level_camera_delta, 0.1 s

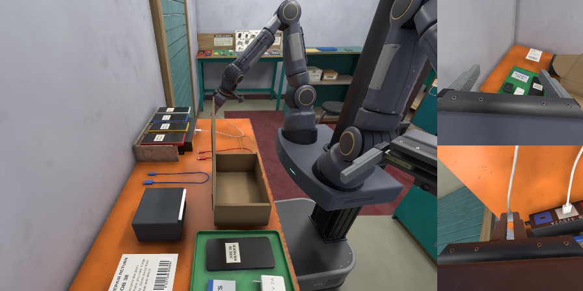R -30 425 942, -43 89 15, -33 0 -94, 11. L 223 210 181, -86 33 -38, -38 6 92, 110. Base. Camera 487, -1 55 83, 100 1 0

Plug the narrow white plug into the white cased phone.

R472463499500480500489 L500500500 B500500500
